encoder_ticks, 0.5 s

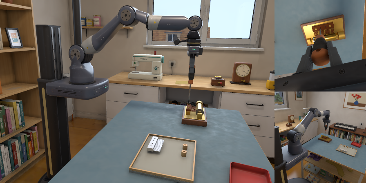R joints 0 60 31 0 88 -8, 700 0 260, 1 0 -100, -14 99 0, 31. Torso joints 580. Base. Camera 779 -1085 422, -31 92 -26, 95 32 2
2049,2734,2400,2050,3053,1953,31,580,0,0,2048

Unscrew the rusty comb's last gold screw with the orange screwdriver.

2042,2731,2402,2053,3055,2637,21,580,0,0,2048
